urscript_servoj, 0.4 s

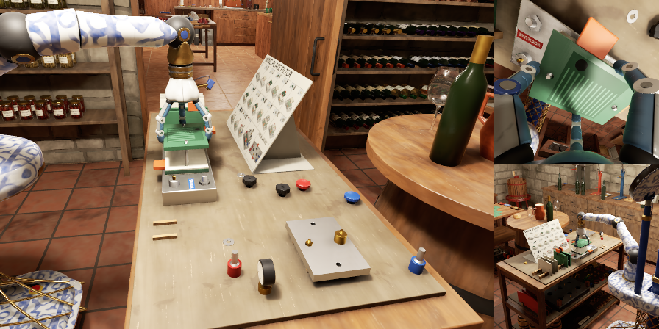R joints 38 61 69 62 126 -87 -72, 639 -78 134, 1 2 -100, 0 -100 -2, 120, tips 0 -67 148, 60 33 147, -59 34 147. Torso joints 482. Base. Camera 594 -962 479, 22 87 -45, 97 -23 4
servoj([0.6548, 1.0562, 1.2104, 1.0806, 2.1991, -1.5152, -1.2491])
rq_move(40)
set_thumb([0.000, -0.067, 0.148])
set_index([0.060, 0.033, 0.147])
set_middle([-0.059, 0.034, 0.147])
set_torso([0.482])
set_base([0.000, 0.000, 0.0000])

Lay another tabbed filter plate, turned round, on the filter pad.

servoj([0.6604, 1.0705, 1.2014, 1.1029, 2.1894, -1.4893, -1.2409])
rq_move(67)
set_thumb([0.000, -0.044, 0.149])
set_index([0.015, 0.015, 0.143])
set_middle([-0.016, 0.015, 0.144])
set_base([0.000, 0.000, -0.0001])
